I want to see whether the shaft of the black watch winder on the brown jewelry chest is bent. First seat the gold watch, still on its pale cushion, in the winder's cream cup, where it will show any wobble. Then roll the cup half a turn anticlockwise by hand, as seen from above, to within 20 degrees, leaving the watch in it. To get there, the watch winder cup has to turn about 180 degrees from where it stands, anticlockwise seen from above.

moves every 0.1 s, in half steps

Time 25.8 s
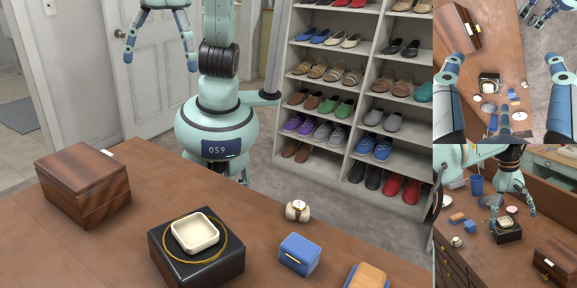C531 R473541409500600500599500512142t500418647i571541647m429541647e497480493

Rt500501500i499500500m501500500
R512502495500506500500t500504501i495497502m505497502
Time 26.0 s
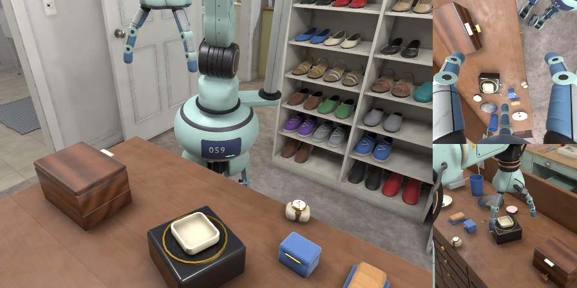C531 R473541409500600500599500512142t500418647i571541647m429541647e497480493

R531504485500514500500t500518505i477487506m523487506
R552512475500524500500t500504500i497498500m503498500
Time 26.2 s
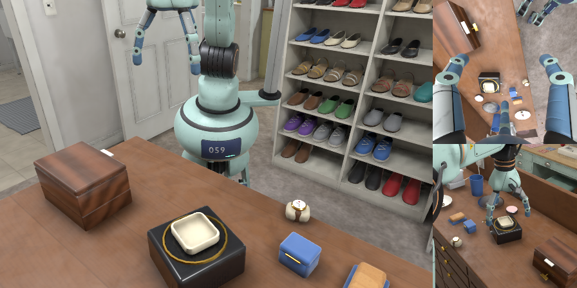C531 R478541407500600500600500504123t500428650i559534651m441534651e497480492

R571522466500534500500t500500498i502501497m498501497
R582534463500540500500t500496497i507504496m493504496
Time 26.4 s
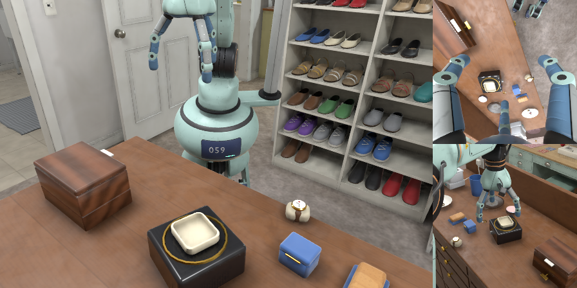C531 R486544403499600501600501490131t500425647i563536648m437536648e498481490

R586546460500544498500t500502499i500500498m500500498
R586556460498546498500t500505499
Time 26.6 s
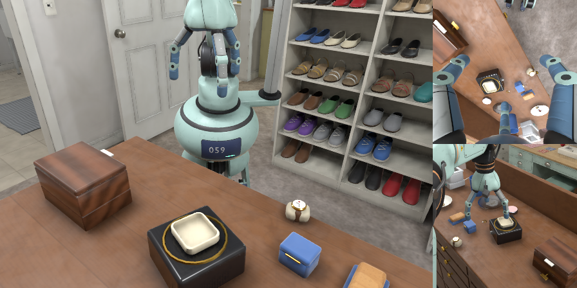C531 R496550398500600501596501473129t500427647i563536647m437536647e499482486

R584564461498548498500t500506500i496498500m504498500
R580570463498548498500i497498500m503498500
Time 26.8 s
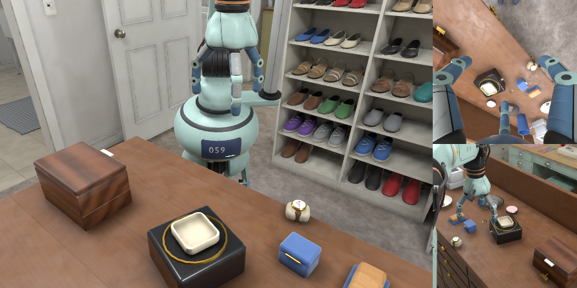C531 R503555395500600501592501460125t500430647i561535647m439535647e501483482

R575574465498546498500t500504500i496498500m504498500
R571578466500546498500t500504501i497498501m503498501
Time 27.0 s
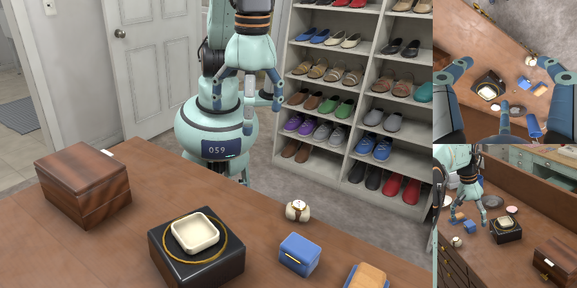C531 R513565391500600500581500441119t500433647i559534647m441534647e503486477

R569584468500548498500t500511501i483490501m517490501
R567586468498546500500t500502500i496498500m504498500
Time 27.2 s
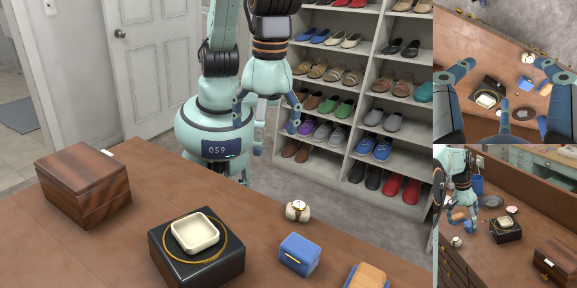C531 R521575387500600501568501427103t500439648i551529648m449529648e505489471

R565586470498546500500t500502500i497499500m503499500
R559584471498544498500t500511500i486492499m514492499
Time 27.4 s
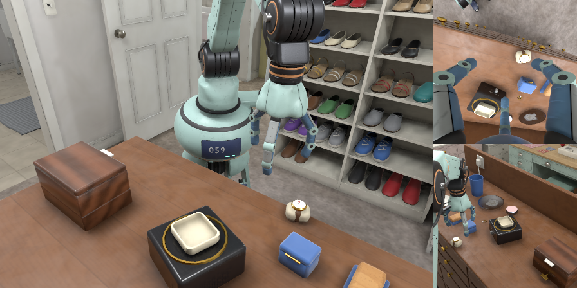C531 R528584384499600501555501416104t500438648i551530648m449530648e509492466

R555582473498542498500t500501499i498498499m502498499
R546570478498536498500t500507499i499499499m501499499
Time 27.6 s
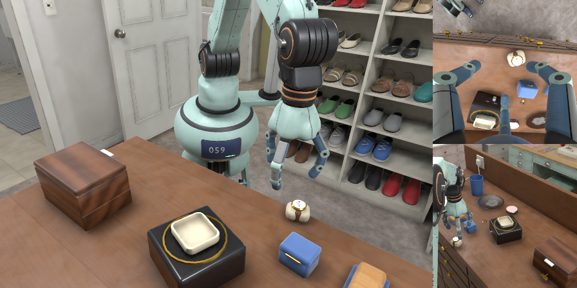C531 R534593381500600501541501409090t500443647i544526647m456526647e512497460

R538558481498530498500t500501499i501500499m499500499
R529544487498524500500i492496499m508496499
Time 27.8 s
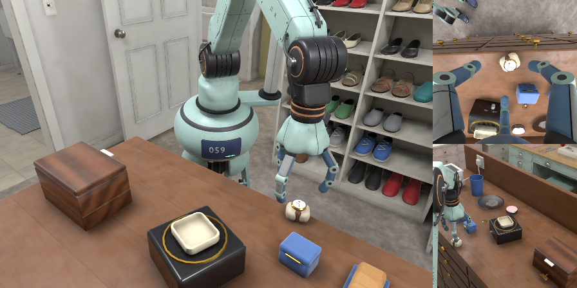C531 R538599380500600500531500405090t500446647i546526647m454526647e514500457

R519530492500516500500t500511499i479488496m521488496
R510518495500510498500t500504500i498499500m502499500
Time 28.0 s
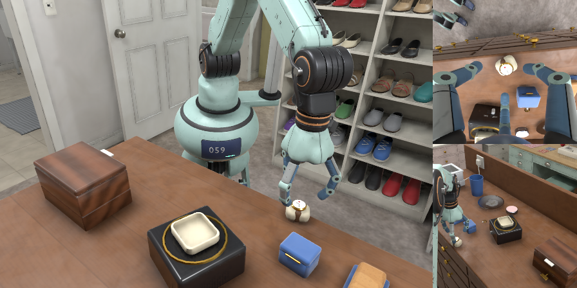C531 R539601379499600501527501404077t500448646i538522646m462522646e516502454

Rt500503500i500500501m500500501
R500502500i509505501m491505501
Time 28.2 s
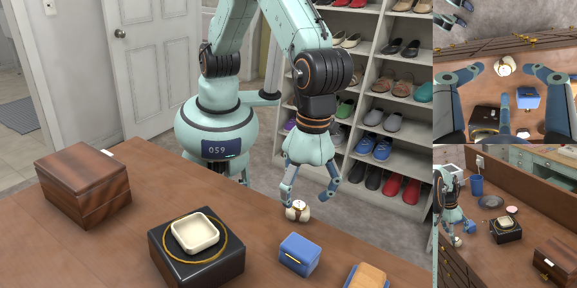C531 R540602379500600500525500403074t500452646i537522646m463522646e516503454

R500500500
Rt500501500i499500500m501500500
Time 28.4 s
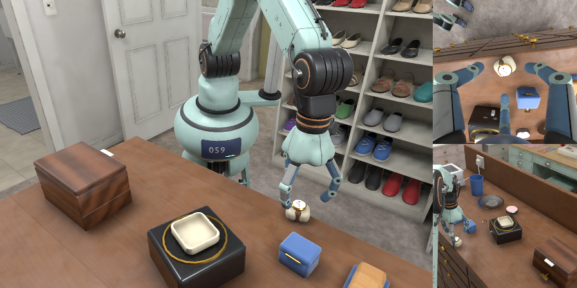C531 R540602379500600500525500403080t500451647i541524646m459524646e516503454

R500506500t500502500i497498500m503498500
R502516502t500507499i491495499m509495499
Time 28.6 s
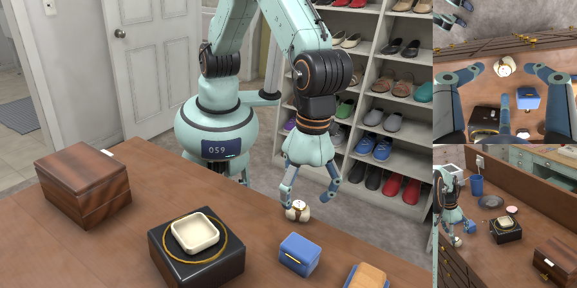C531 R540603379500600500525500403076t500452647i539523646m461523646e516503454

R504526502500498500500t500505500i496497500m504497500
R502532502t500505500i497498500m503498500
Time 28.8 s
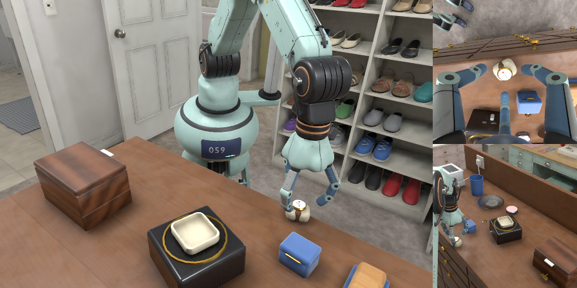C531 R540606379500600500526500403066t500457646i535520646m465520646e516504453

R502532500t500504501i499499501m501499501
R500528500498498500500t500501500i499500500
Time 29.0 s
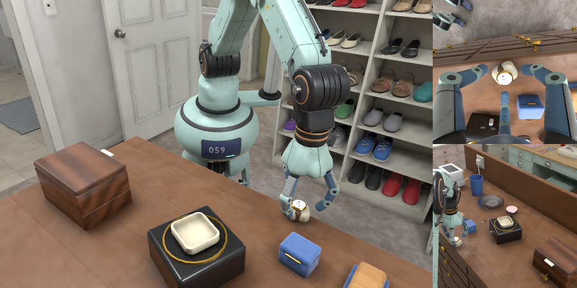C531 R541610379500600500526500404064t500459647i534520647m466520647e517505452

R500522500t500504499i493496499m507496499
R500514500t500501500i499499500m501499500
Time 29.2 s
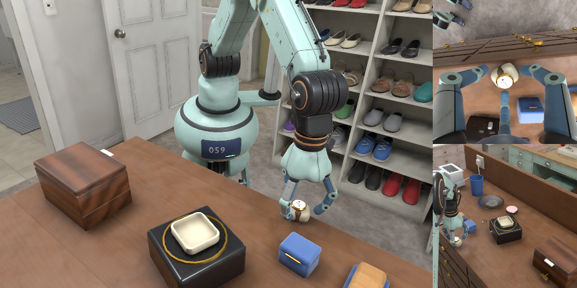C531 R540612379500600500527500404061t500460646i533519646m467519647e517505451

R500508500t500506499i493496498m507496498
Rt500500501i502502501m497502501
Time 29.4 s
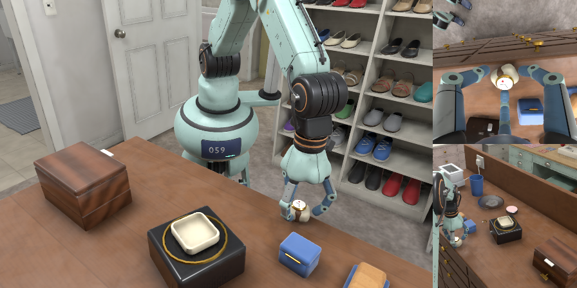C531 R540613379500600500527500404054t500463646i529517645m471517646e517506451

Ri503502501
Rt500506501i496498501m505498501
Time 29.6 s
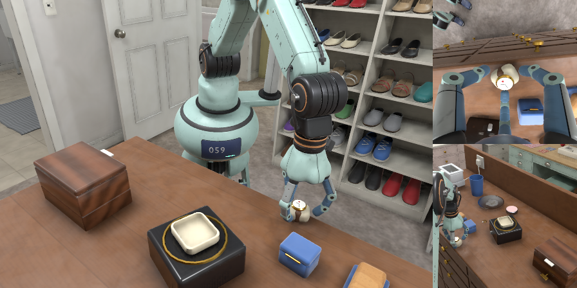C531 R540613379500600500527500404059t500462647i532519647m468519647e517506451

Rt500512500i490494500m510494500
Rt500512500
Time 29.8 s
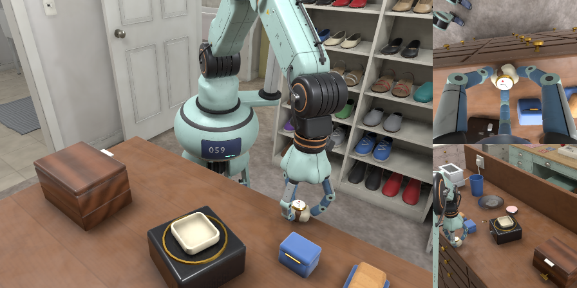C531 R540613379500600500527500404048t500468647i528516647m473516647e517506451

Rt500504498i495497498m505497498
Rt500507497i490494496m511494495
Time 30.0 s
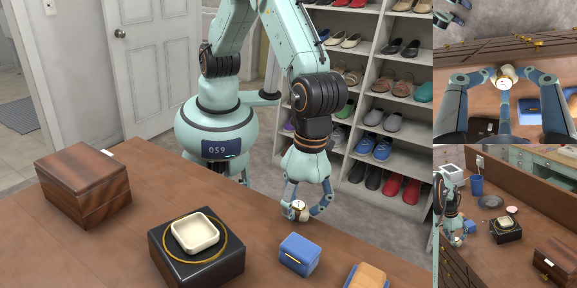C531 R541613379500600500527499404044t500470647i525515647m474515647e517506451

Rt500512495i485491493m517490492
Rt500513495
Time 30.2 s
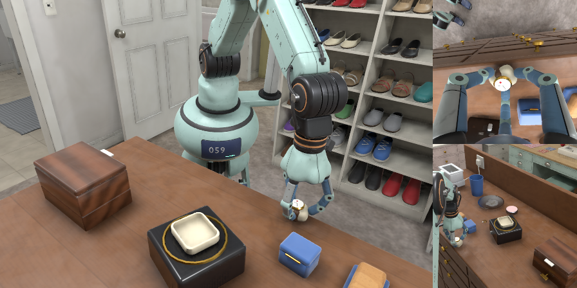C531 R540613379500600500527500404040t500470646i522513645m477516646e517506451

Ri488494495m514489494
Ri491495496m512488494
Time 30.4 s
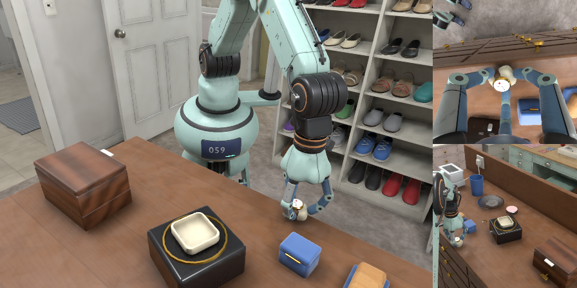C531 R540613379500600500527500404039t500471646i522512645m477516646e517506451

hold
Rm512487494
R500494500
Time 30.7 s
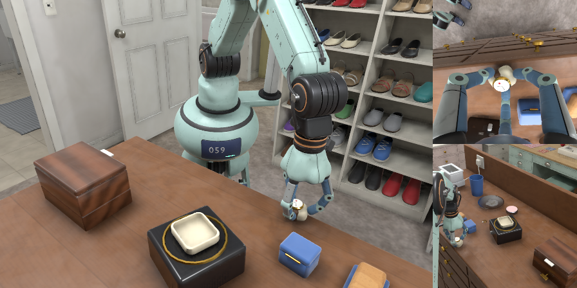C531 R540613379500600500527499404039t500471646i522512645m477516646e517506451

R496476498
R490456495500504500500
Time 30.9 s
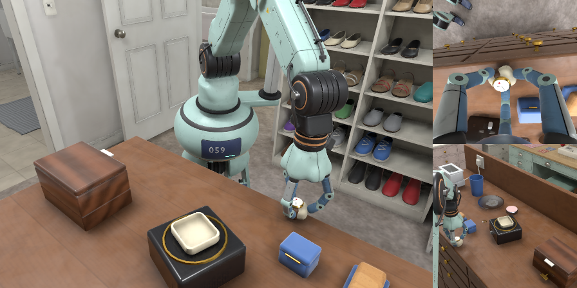C531 R540610379500600500527499404039t500471646i521512645m476515646e517505452

R473438486500516500500m512486493
R456430474502526502500
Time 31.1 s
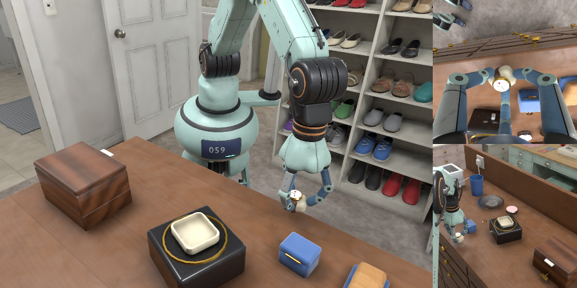C531 R538604377500600499522499402039t500470646i521512645m476515646e515503453

R437432462502532502500
R422442453500534500500
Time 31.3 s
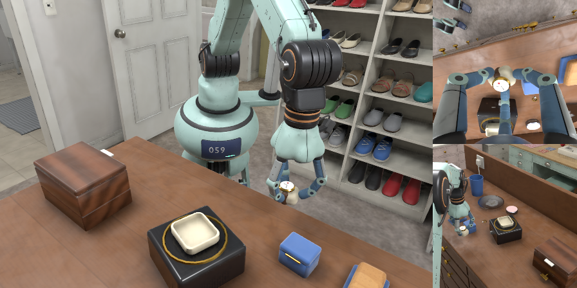C531 R533598374500600500513500401039t500470646i521512645m476515646e512503453

R414454448500534500500i492496497m511486493
R410464446500534500500
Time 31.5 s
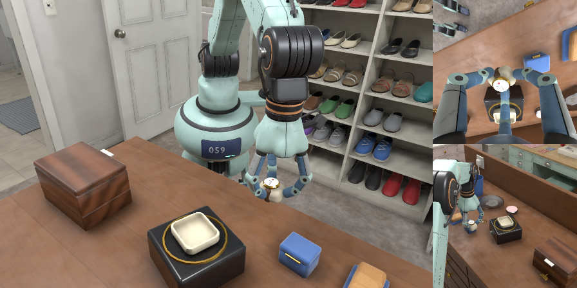C531 R524592369500600500500500400039t500470646i521512645m476514646e509504451

R409474444500534500500
R409482444500534502500
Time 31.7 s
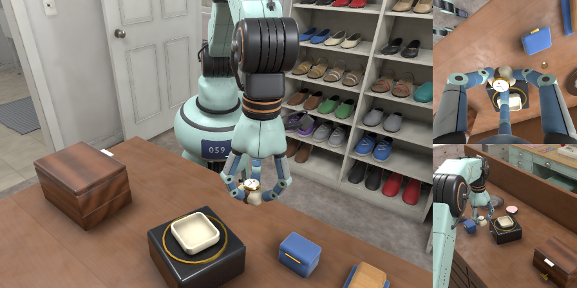C531 R512588361501600500484500401039t500470646i520512645m475514646e505508446

R412490446500532502500
R420496451498528502500t500513495i494495497m512486493
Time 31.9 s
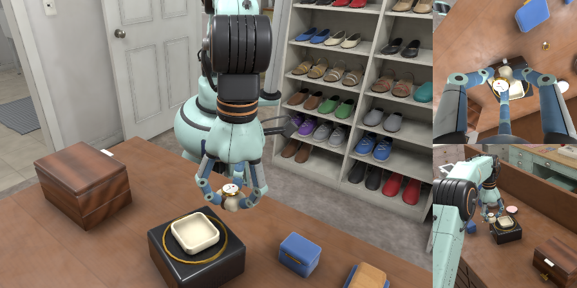C531 R502586355500600501471501404039t500470646i520512645m475514646e501514442

R432502458498524502500
R447506467500520500500
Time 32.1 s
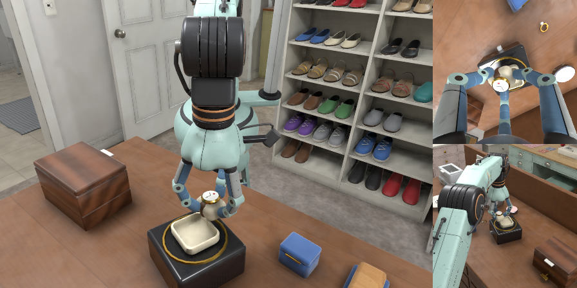C531 R494586350500600500462500407039t500470646i520512645m475514646e497520437

R462506477500514500500i495496498
R475504484498510502500
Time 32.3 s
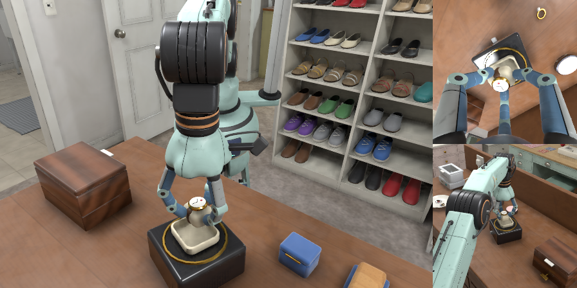C531 R489587347500600501457501410039t500470646i520512645m475513646e495525434

R487502493
hold
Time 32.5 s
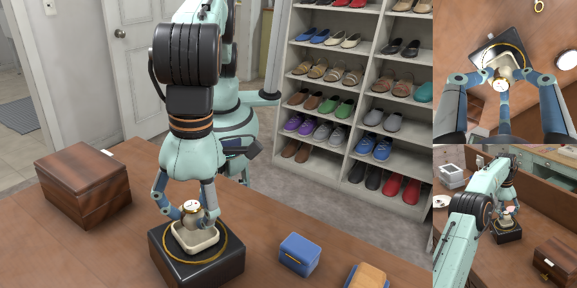C531 R488587346499600500455500411039t500470646i520512645m475514646e494527434

hold
Ri496496498m513485493
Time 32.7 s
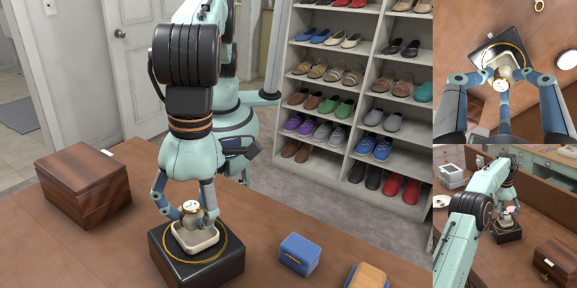C531 R488587346499600500455499411039t500470646i520512645m475514646e494526434

R504506498
R506514497
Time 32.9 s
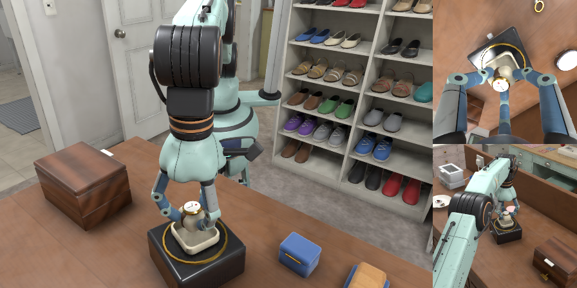C531 R488588346499600500455499411039t500470646i521512645m475513646e494527434

R506520497
R504520498500498498500t499513495i497497499m512485493
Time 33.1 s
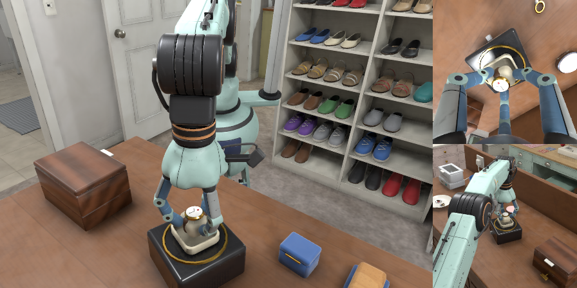C531 R489591346499600500455500411039t500470646i521512645m475513646e495527433

R502518500
R500514500
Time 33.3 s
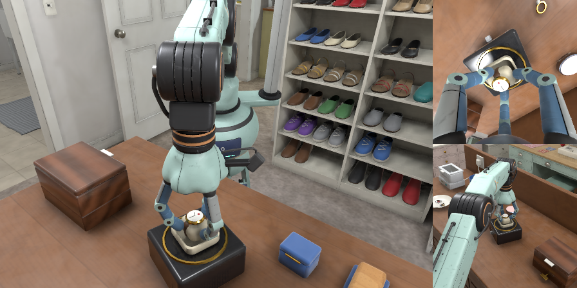C531 R489593346500600500456500410039t500470646i521512645m475513646e494527433

R500508500
R500504500t499510497i498497499m511490495
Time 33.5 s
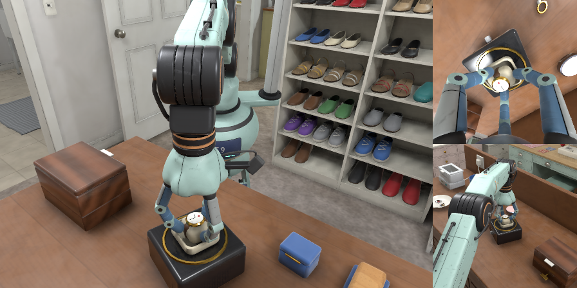C531 R489594346500600500456500410039t500470646i521512645m475513646e494528433

R500502500t500504499i499499500m503496499
Rt500499500i501501500m499500500
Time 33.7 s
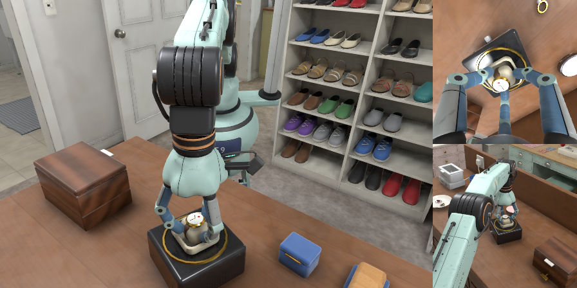C531 R489594346500600500456500410040t500469646i522512645m475514646e494528433

Rt500497500i503502500m497501500
Rt500495500i504503500m495502500
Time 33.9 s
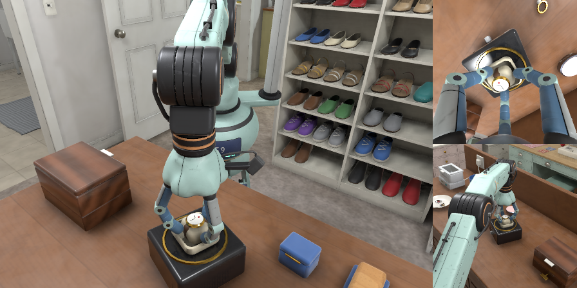C531 R489594346500600500456500410044t500467646i523513645m473515646e494528433

Rt500483500i517510501m484509500
Rt500480500i521512501m481512500
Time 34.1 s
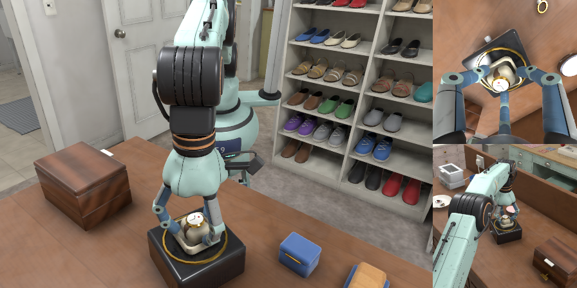C531 R489594346500600500456500410063t500457647i531518646m465519646e494527433

Rt500485500i518510501m485509500
Rt500494500i510506500
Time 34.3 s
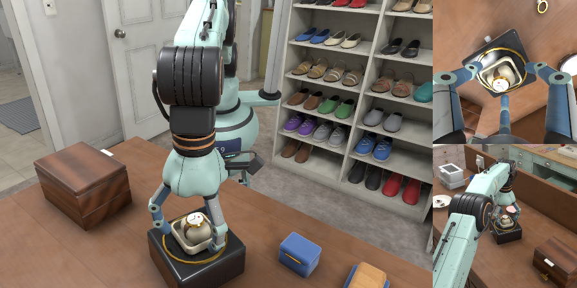C531 R489594346500600500456500410086t500448647i543524647m456525646e494527433

hold
Ri502501500
hold
